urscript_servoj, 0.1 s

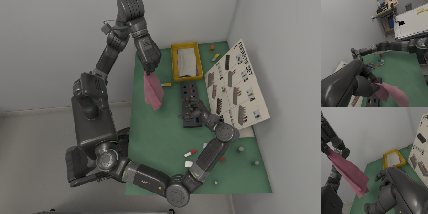R joints 100 46 -56 76 147 -89 15, 490 -154 199, -76 53 -38, 58 82 0, 46, tips 15 5 125, 15 88 125, 7 44 75, -10 40 66, -21 39 59. L joints 141 13 -60 65 127 -99 -1, 406 -20 362, -14 -2 -99, -15 99 0, 0, tips 14 -38 125, 17 -52 126, 6 -45 63, -10 -43 56, -22 -42 51. Torso joints 118. Base. Camera 366 -441 846, 5 46 -89, 92 -38 -14
servoj([1.7423, 0.7992, -0.9789, 1.3261, 2.5741, -1.5581, 0.2642]) # right
rq_move(133) # right
set_thumb([0.015, 0.005, 0.125]) # right
set_index([0.015, 0.088, 0.125]) # right
set_middle([0.007, 0.044, 0.075]) # right
set_ring([-0.010, 0.040, 0.066]) # right
set_little([-0.021, 0.039, 0.059]) # right
servoj([2.4652, 0.2297, -1.0519, 1.1286, 2.2099, -1.7317, -0.0250]) # left
rq_move(255) # left
set_thumb([0.014, -0.038, 0.125]) # left
set_index([0.017, -0.052, 0.126]) # left
set_middle([0.006, -0.045, 0.063]) # left
set_ring([-0.010, -0.043, 0.056]) # left
set_little([-0.022, -0.042, 0.051]) # left
set_torso([0.118])
set_base([0.000, 0.000, 0.0000])

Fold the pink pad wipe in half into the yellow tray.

rq_move(134) # right
rq_move(254) # left
set_thumb([0.017, -0.056, 0.119]) # left
set_index([0.020, -0.035, 0.119]) # left
set_middle([0.006, -0.044, 0.063]) # left
